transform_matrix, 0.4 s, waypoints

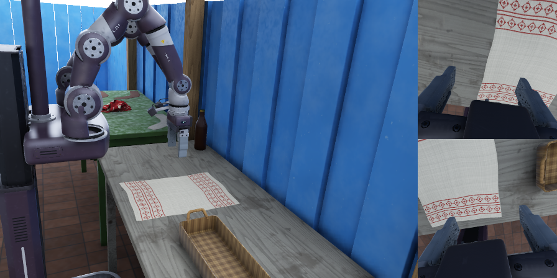R 355 -216 242, 0 0 -100, 0 -100 0, 94. L 451 49 201, 0 0 -100, 0 -100 0, 94. Base. Camera -33 -1230 653, 42 85 -32, 90 -43 7
right matrix: 1.000 0.000 -0.002 0.355 0.000 -1.000 0.004 -0.216 -0.002 -0.004 -1.000 0.242; gripper: 0.094
left matrix: 1.000 0.000 -0.003 0.451 0.000 -1.000 0.004 0.049 -0.003 -0.004 -1.000 0.201; gripper: 0.094
base: 0.000 0.000 0.000

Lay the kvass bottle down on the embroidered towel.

right matrix: 1.000 0.000 -0.002 0.354 0.000 -1.000 0.003 -0.214 -0.002 -0.003 -1.000 0.243
left matrix: 1.000 0.000 -0.002 0.451 0.000 -1.000 0.003 0.051 -0.002 -0.003 -1.000 0.201
base: 0.013 -0.027 -0.027
